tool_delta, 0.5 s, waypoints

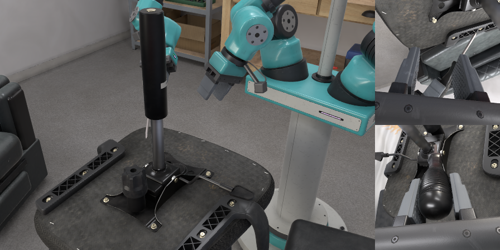R -92 462 964, -12 48 -87, -92 27 28, 33. L 61 441 864, -48 88 0, -69 -38 -62, 45. Camera 1450, 0 53 85, 100 0 0

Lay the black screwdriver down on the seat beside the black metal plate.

R470413539566494503467 L500500500
